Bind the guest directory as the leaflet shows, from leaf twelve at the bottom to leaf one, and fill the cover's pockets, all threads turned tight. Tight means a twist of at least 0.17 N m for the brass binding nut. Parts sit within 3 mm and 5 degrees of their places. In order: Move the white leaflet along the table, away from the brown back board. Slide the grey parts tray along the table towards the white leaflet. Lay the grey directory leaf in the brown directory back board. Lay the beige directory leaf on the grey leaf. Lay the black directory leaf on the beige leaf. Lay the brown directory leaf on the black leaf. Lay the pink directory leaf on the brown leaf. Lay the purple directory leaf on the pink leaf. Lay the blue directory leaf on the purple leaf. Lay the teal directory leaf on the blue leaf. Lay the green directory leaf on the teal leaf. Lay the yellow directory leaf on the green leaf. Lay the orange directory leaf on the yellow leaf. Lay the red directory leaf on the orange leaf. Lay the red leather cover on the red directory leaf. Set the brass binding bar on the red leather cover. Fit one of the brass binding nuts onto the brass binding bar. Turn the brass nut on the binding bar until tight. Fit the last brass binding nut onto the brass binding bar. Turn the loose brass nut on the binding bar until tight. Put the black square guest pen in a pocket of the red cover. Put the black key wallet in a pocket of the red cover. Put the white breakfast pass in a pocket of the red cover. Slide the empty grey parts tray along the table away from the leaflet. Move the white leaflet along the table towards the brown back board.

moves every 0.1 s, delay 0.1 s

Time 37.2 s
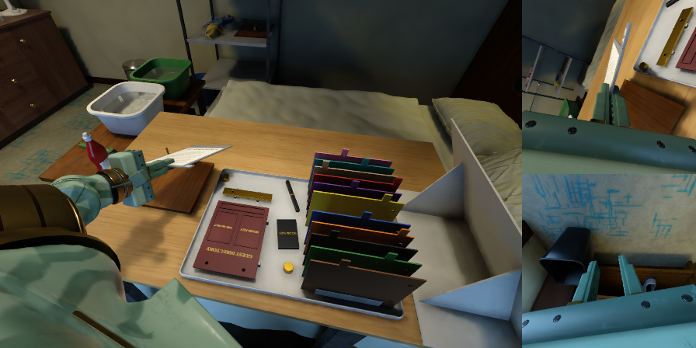C546 R580730151538591482504518598030e546609153 L444602358543533584510591459002e411602244 E539546

L471518509516486513500
L475522508512490510500
L480522506508493506500
L486517503504496504500
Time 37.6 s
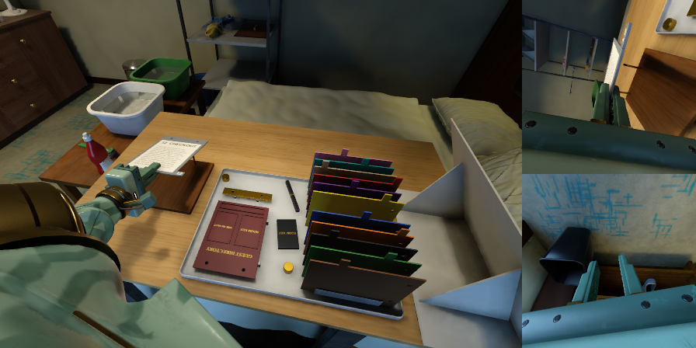C546 R580730151538591482504518598030e546609153 L433610362523520595500598480002e424607238 E539546

L491511501502498502500
L496505501501499501500
L499502500
hold
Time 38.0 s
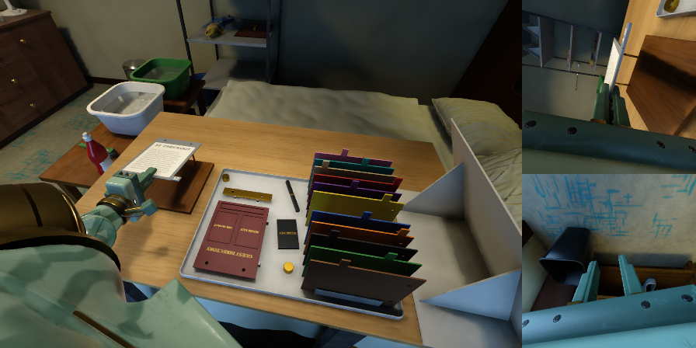C546 R580730151538591482504518598030e546609153 L429614362519518597497598483002e423606237 E539546

L500500500
hold
hold
L501499501
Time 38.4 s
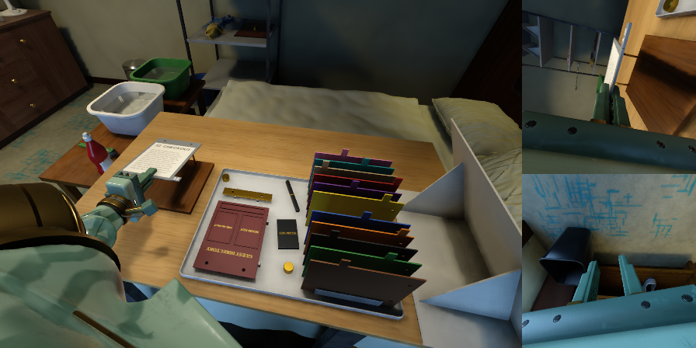C546 R580730151538591482504518598030e546609153 L429614362519518597497598483002e423606237 E539546

L501498501
hold
hold
hold
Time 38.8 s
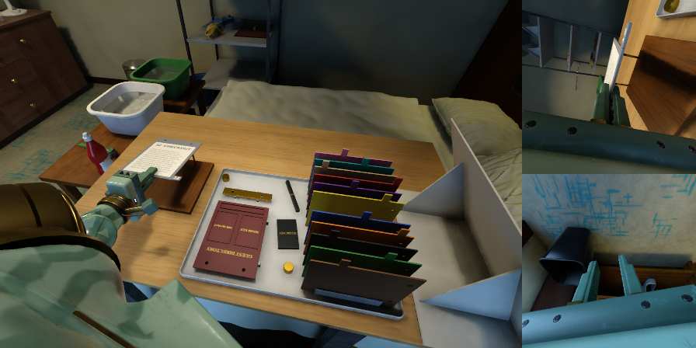C546 R580730151538591482504518598030e546609153 L430613363519518596497598482002e423606237 E539546

L499505499
L498510499
L498512499
L499512499500499501500
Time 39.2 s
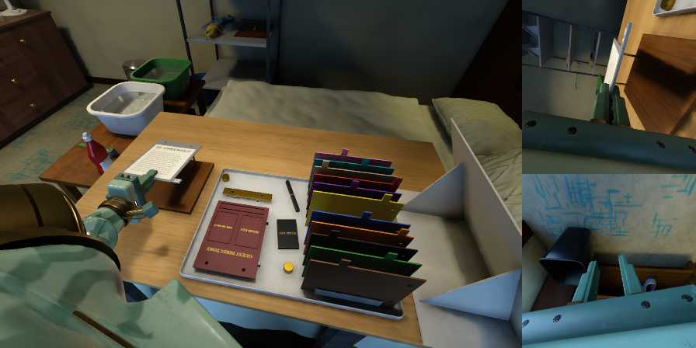C546 R580730151538591482504518598030e546609153 L429617363519517597497598483002e421605237 E539546

L499514499
L500515499
L499510499
hold
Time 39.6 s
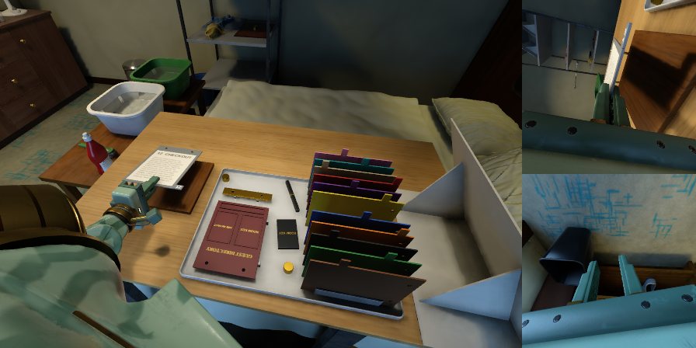C546 R580730151538591482504518598030e546609153 L429622362518518597496598483002e419604237 E539546

hold
hold
L501507501
L501516501
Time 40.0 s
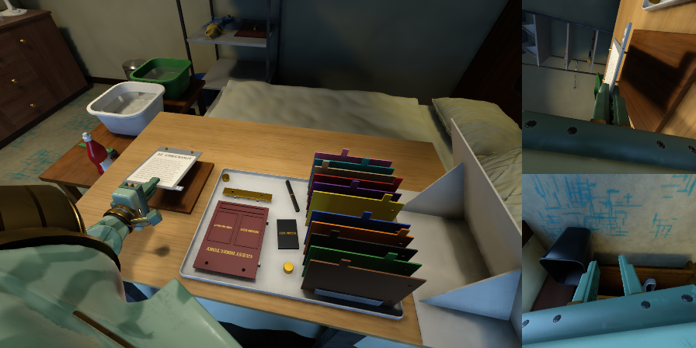C546 R580730151538591482504518598030e546609153 L429623362518518597496598482002e418603237 E539546

L500520500
L500520500
L500517499
L500512499499500500513
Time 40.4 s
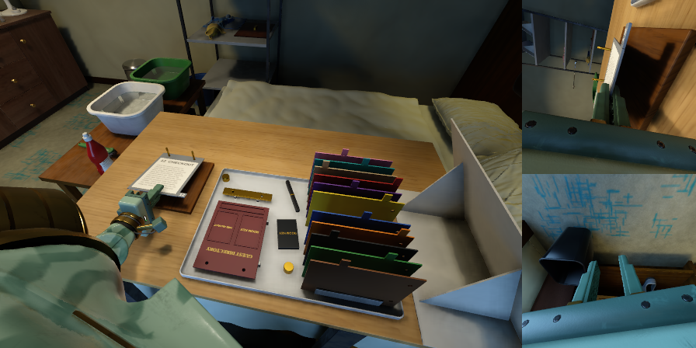C546 R580730151538591482504518598030e546609153 L429631362518517597496598483002e406597242 E539546

hold
L500501500
hold
L499501499
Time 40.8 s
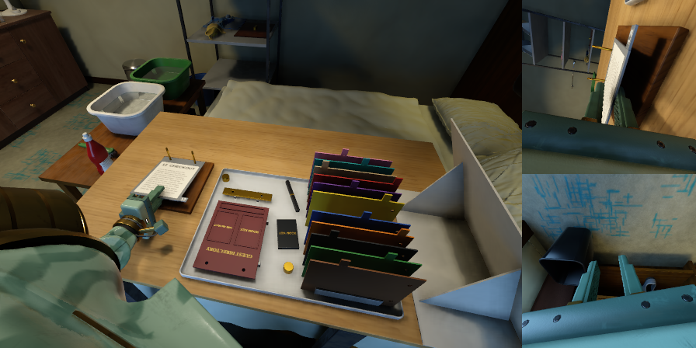C546 R580730151538591482504517598030e546609153 L429633362518518597497598482015e403596244 E539546

L499503497496500501500
L498505492492500501500e551527476
L498505483490501502500e553523474
L499504478490501501500e536510478
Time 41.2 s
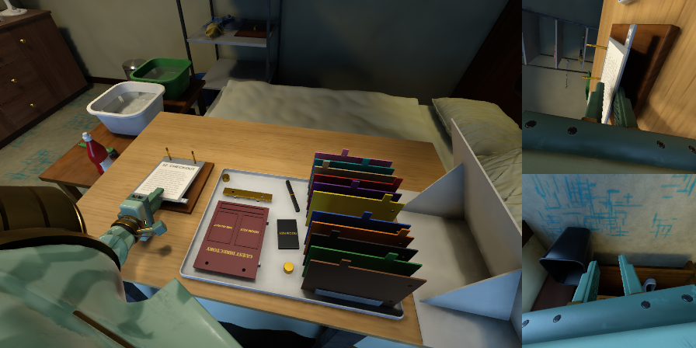C546 R580730151538591482504518598030e546609153 L428635360518526595495597475015e413601239 E539546

L512494483490504497500
L528483491489507492500
L542480500487510488500
L549483505485512485500
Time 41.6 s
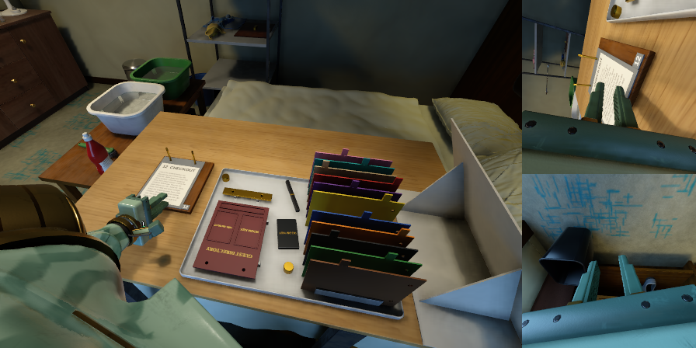C546 R579730151538591482504517598030e546609153 L438630354530540586501591458015e424605234 E539546

L551489507483514484500
L551493507483514483500
L549496506483514483500
L548497505483515483500e482501544
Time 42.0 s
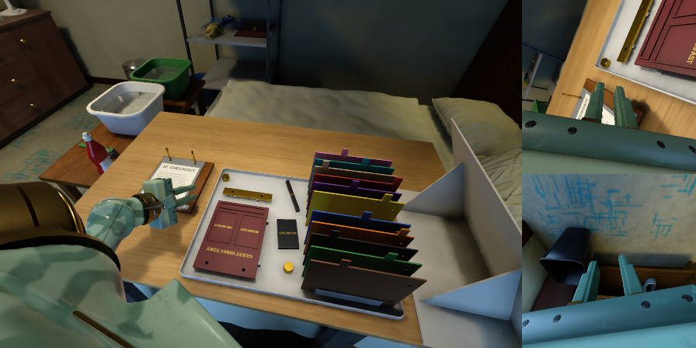C546 R580730151538591482504518598030e546609153 L457627356552548570510578439015e419607244 E539546

L548496505483515483500
L548496505483514484500
L547496504483514484500
L546496504483514483500
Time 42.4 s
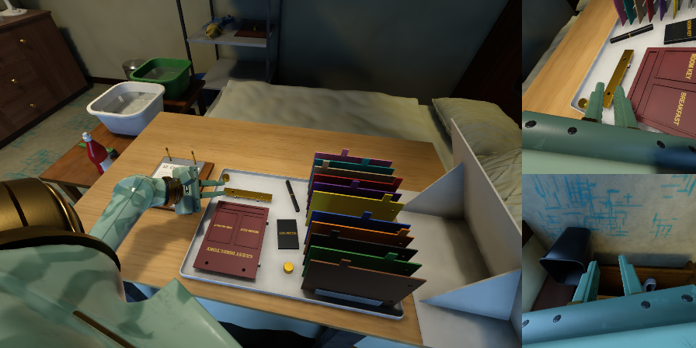C546 R580730151538591482504518598030e546609153 L479626359578546542511555417015e413608268 E539546

L546495504483514483500e509501546
L546494504483514484500e516502545
L545494504483514484500e521501543
L544494505483514484500e527501542
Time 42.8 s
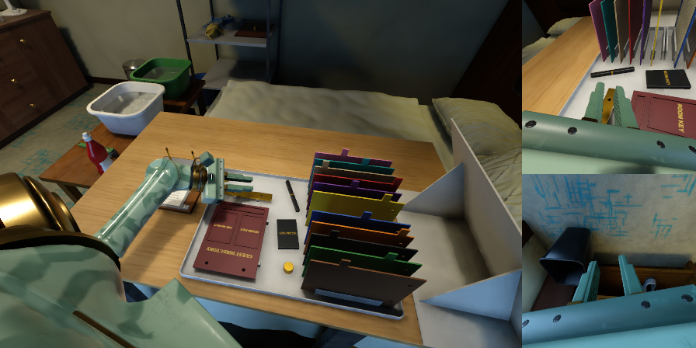C546 R580730151538591482504518598030e546609153 L497624360592535517505534406015e417608281 E539546

L543493505483514484500
L542493505483513484500
L537493505485511486500
L531494504488510488500
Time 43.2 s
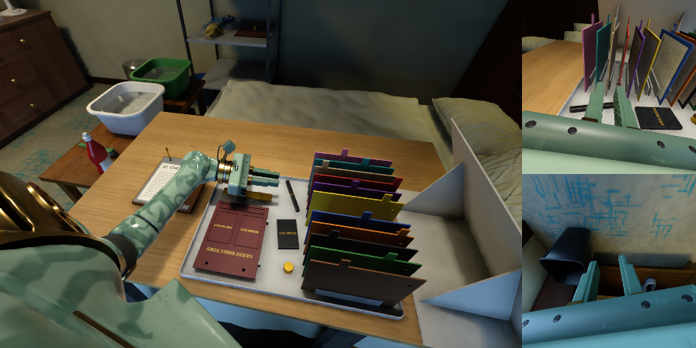C546 R580730151538591482504518598030e546609153 L517621363599510490489508401015e434608301 E539546

L521496503492507492500
L513498503495504495500
L506499501
L502499500
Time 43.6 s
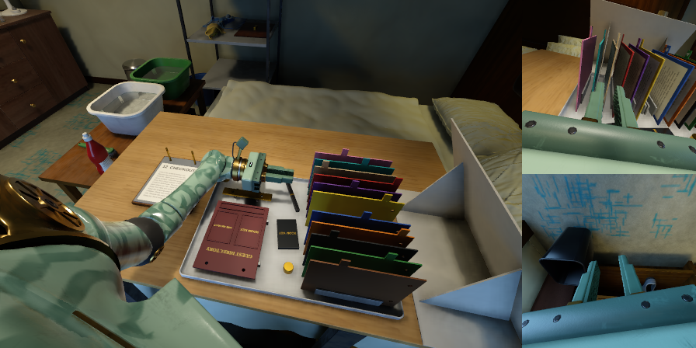C546 R580730151538591482504518598030e546609153 L523620364598500482482501402015e442606307 E539546

hold
hold
hold
hold
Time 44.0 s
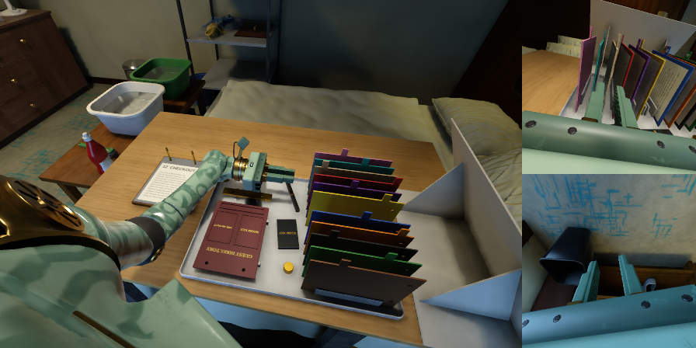C546 R580730151538591482504518598030e546609153 L523620364598500482482501402015e442606307 E539546

hold
L499500499
hold
hold
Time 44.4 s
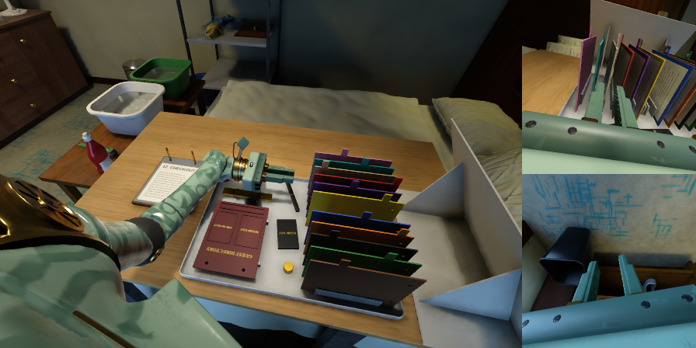C546 R580730151538591482504518598030e546609153 L523620363598500482482501402015e442606307 E539546

hold
L518504496
L535507493499500500500
L538506492
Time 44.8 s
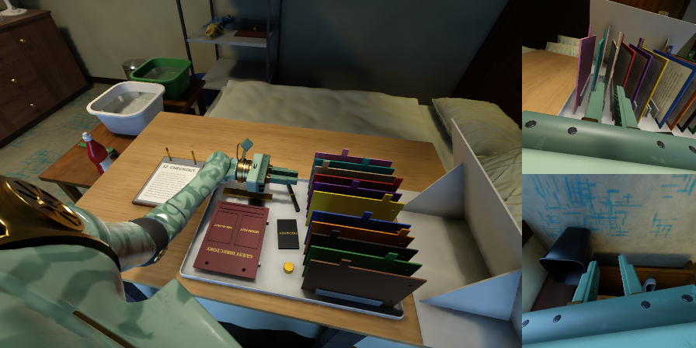C546 R580730151538591482504518598030e546609153 L530621362598500482482500402015e446607307 E539546

L531502494
L522501496
L516500497501500500485
L508500498
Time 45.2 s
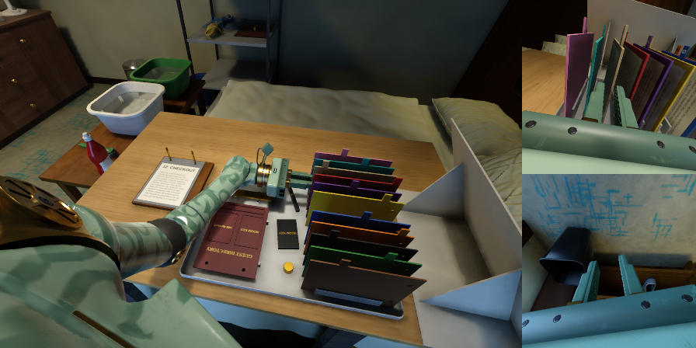C546 R580730151538591482504518598030e546609153 L540622360598500482482500402013e452607307 E539546

hold
L500499500
L500498500
L498489501
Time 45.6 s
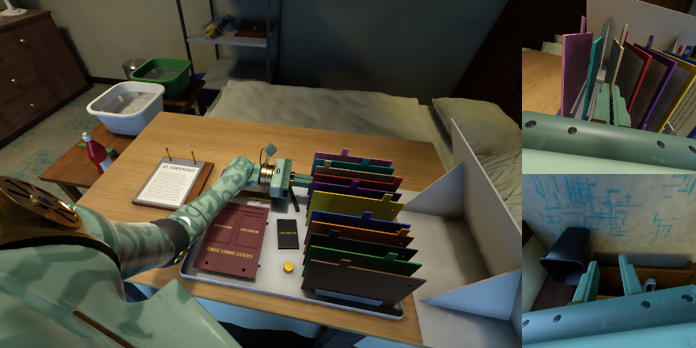C546 R580730151538591482504518598030e546609153 L541622360598500482482500402002e453607307 E539546

L495480501
L493475501e491500498
L494477501
L497485500
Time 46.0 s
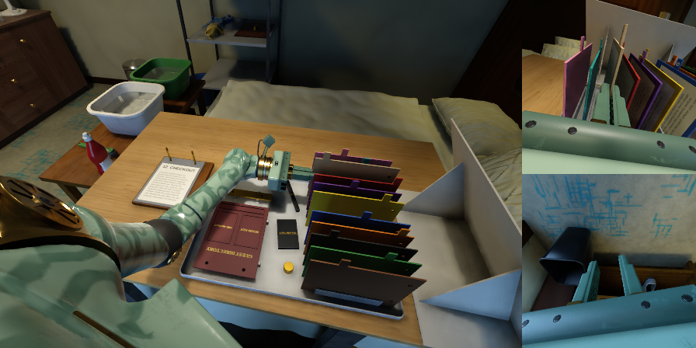C546 R580730151538591482504518598030e546609153 L539614360598501482482500402002e450608307 E539546

hold
hold
hold
hold
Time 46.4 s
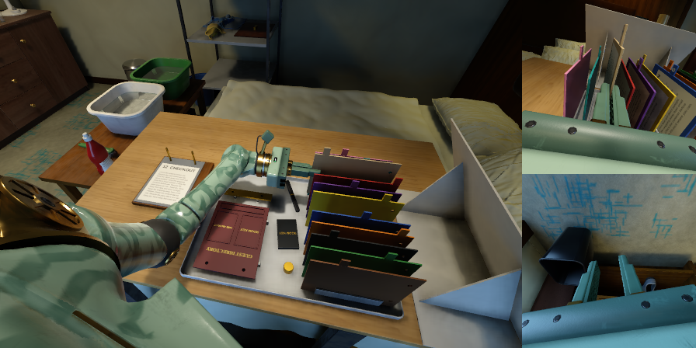C546 R580730151538591482504518598030e546609153 L539612360598500482482501402002e449607307 E539546

L500499500e493497505
Le488494508
L491499502
L476500505
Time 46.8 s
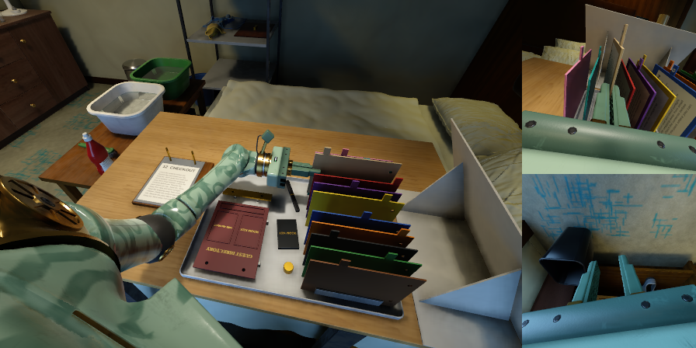C546 R580730151538591482504518598030e546609153 L539612360598500482482501402002e447606309 E539546

L459500508
L445499510499500499500
L438498511e466492499
L436499511e469491499
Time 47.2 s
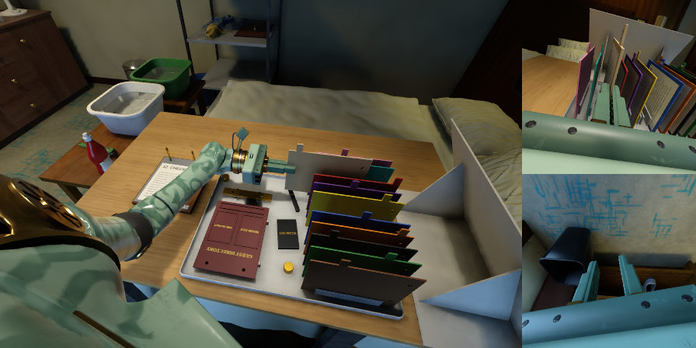C546 R580730151538591482504517598030e546609153 L517612365598500483483500402002e432603308 E539546

L436499512501500500500e475492498
L436497512502499501500e479493498
L443495509505496505500e478495491
L454490504511491509500e471497479
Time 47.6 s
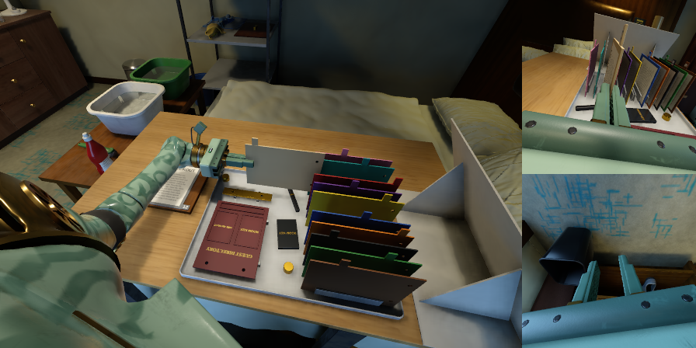C546 R580730151538591482504518598030e546609153 L493611369599502484484502401002e424601307 E539546

L464486500516487513500e468499470
L471484498518485514500e472501466
L475485498519485514500
L476487498519485515500
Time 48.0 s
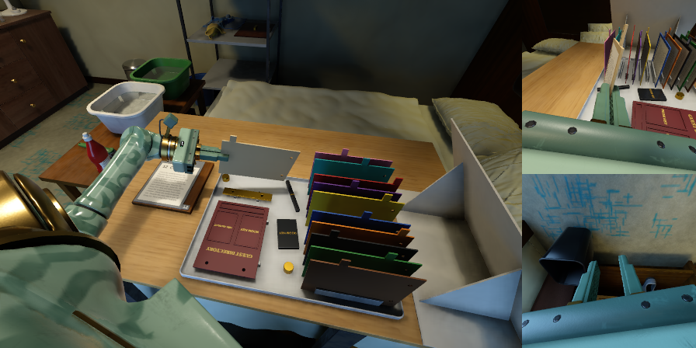C546 R580730151538591482504517598030e546609153 L478605369597523507501524403002e412600296 E539546

L475490498519485515500
L475494497519485514500
L475497498519485514500
L475499498519485515500
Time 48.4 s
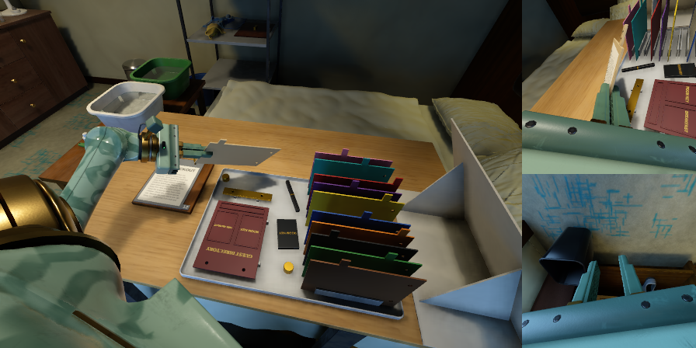C546 R580730151538591482504517598030e546609153 L467602368585537537514552416002e406601282 E539546

L474502498518484515500
L474504498519484514500
L474506498519485515500
L473508497518485515500e538517464
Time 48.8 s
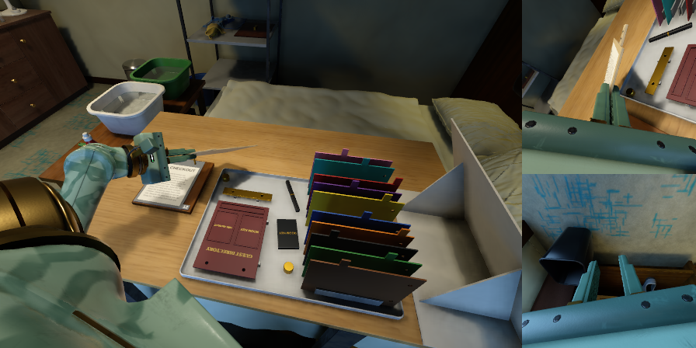C546 R580730151538591482504518598030e546609153 L456603367564540566517576437002e411606266 E539546

L472509497518484515500
L471511496519484515500
L470515495519486514500
L469519494517487513500e526499468
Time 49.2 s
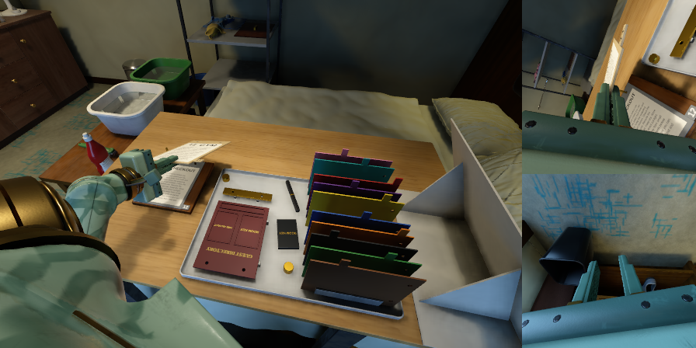C546 R580730151538591482504517598030e546609154 L441608365535528589507594467002e432613247 E539546

L471522493513488511500e508494472
L476522493509492508500e489489478
L482519495506495505500e480488485
L488513497503497502500
